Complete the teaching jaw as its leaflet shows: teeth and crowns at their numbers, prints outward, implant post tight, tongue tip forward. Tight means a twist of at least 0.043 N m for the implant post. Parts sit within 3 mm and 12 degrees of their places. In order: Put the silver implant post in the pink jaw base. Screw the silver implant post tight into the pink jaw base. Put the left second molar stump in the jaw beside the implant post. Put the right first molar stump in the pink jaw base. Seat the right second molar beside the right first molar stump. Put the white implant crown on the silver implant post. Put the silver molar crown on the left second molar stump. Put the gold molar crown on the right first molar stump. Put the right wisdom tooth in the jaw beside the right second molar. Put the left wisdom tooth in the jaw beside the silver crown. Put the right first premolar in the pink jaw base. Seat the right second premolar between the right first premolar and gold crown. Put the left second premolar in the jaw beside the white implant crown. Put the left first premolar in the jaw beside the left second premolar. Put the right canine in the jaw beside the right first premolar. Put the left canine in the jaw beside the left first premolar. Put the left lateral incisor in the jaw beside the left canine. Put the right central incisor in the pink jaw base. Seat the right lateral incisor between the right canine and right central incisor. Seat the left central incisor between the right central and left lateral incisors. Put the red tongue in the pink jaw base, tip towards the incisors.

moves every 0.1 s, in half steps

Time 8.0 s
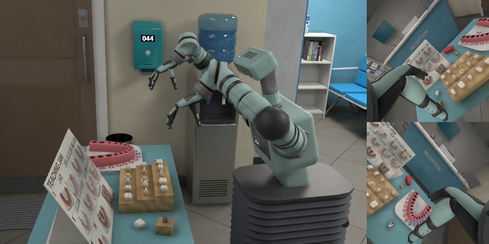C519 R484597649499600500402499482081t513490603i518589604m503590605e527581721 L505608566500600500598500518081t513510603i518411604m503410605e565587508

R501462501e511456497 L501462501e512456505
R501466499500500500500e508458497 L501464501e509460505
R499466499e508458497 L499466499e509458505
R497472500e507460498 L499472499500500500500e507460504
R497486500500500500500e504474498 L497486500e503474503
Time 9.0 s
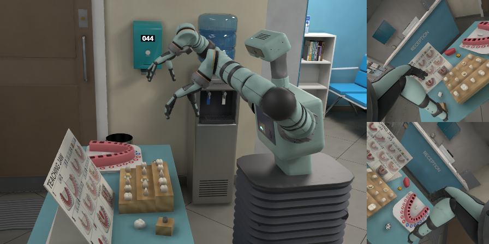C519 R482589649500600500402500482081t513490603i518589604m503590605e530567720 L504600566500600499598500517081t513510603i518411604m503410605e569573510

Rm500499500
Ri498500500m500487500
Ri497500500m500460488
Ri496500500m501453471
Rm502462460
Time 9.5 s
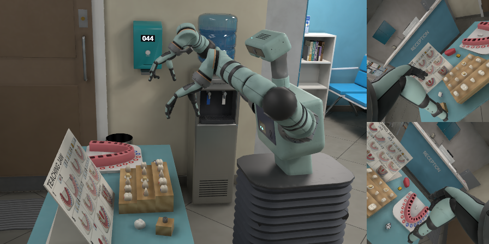C519 R482589649500600500402500482066t513490603i515589604m504547588e530567720 L504600566500600499598500517081t513510603i518411604m503410605e569573510

Ri498500500m502482467
hold
Rm500499494
L503496500
B503501501
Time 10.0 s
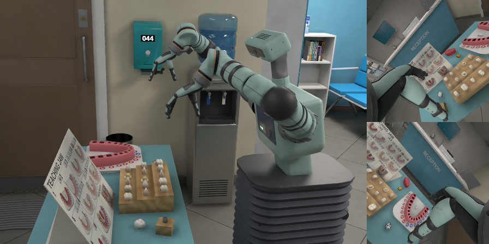C519 R483589649500600500402500482061t513489603i513589604m505537563e530567720 L504600566500600499598500518081t513510603i518411604m503410605e569573510

B512502504
B524505508
B535508511
B544510514
B551511516
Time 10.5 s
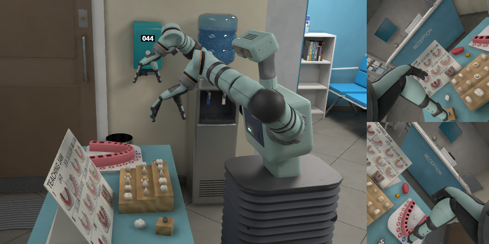C519 R465589636500600500402500478061t513489603i513589604m505537563e513567711 L490600554500600499598500521081t513510603i518411604m503410605e559573502

B554512517
B554512518
B551512517
B544510514
B535508511
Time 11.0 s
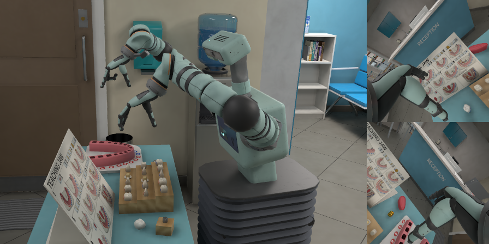C519 R439589615500600500404500472061t513489603i513589604m505537563e482567693 L469601535500600500596500527081t513510603i518411604m503410605e541573487

B525505508
B512503504
hold
hold
hold
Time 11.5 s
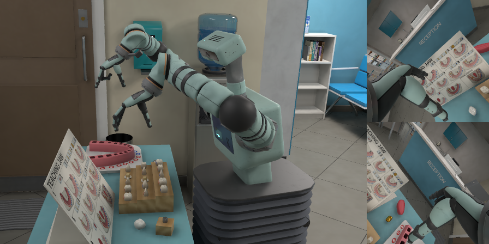C519 R437588612499600500404499471061t513489603i513589604m505537563e475567689 L467599532500600499596501528081t513510603i518411604m503410605e537572483

hold
hold
hold
hold
hold
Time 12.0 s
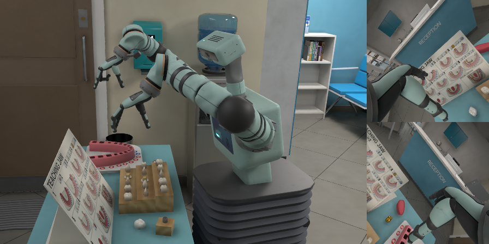C519 R435589612500600500404500471061t513489603i513589604m505537563e475567689 L466600532500600500596500528081t513510603i518411604m503410605e537573483

hold
R514508496500514500500t500501500i500499500 L505496494500498500500
R528522487500530500500t500506501i499494501 L507496483500496500500
R547534472500550500500t500512501i500489501 L514496469500494500500
R564542461500568500500t500515501i500486501 L523494459500492500500
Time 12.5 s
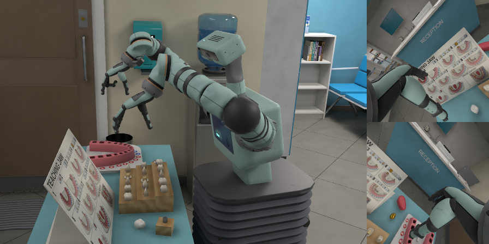C519 R443595608500600500400500501049t513497604i513581605m505537563e474565684 L468600527500600500595500532081t513510603i518411604m503410605e540573482

R572542452500580500500t500513500i500487500 L528492453500492500500
R573542445501584499500t500512500i500487500 L528492453500490500500
R570540442501586499500t500513500i500488500 L528494453500490500500
R566538441500586500500t500513500i500488500e516474367 L530494454500490500500
R563536438500586500500t501511499i501490499m500500499e529478371 L530492457500490500500
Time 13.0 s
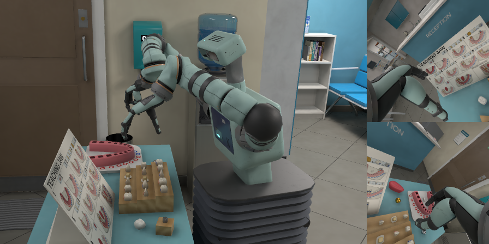C519 R462607592500600500432500573021t513516605i513562605m505537563e475555652 L476599514500600500591500540081t513510603i518411604m503410605e552575478

R563530438500586500500t500498500i500499500m501500500e532492376 L533492460499490499500
R560528438500584500500t500501500i500498500e529508389 L535492461499490499500
R556528437499584499500t500507499i500493499m500500499e529518398 L535492461500490500500
R550526435499586499500t502525493i503476492m500500497e523530411 L536494462500490500500
R549526433497586500500t500502500i499500500m499500500e511544421 L538494464499490499500
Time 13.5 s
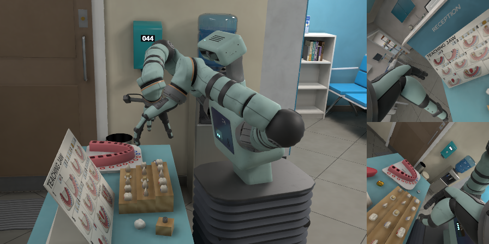C519 R477616574500600501508499600000t514530602i515546602m505537561e484557622 L485598502500600500587500549081t513510603i518411604m503410605e564578475

R546526434497584500500t499495501i499507502m500500501e502552435 L539492465499490499500
R541526432497584500500 L541494466500490500500
R537524434497584500500 L542494468500490500500
R534526434497586500500e466588472 L544494469499490499500
R530528436496586499500e462588482 L542494471499490499500
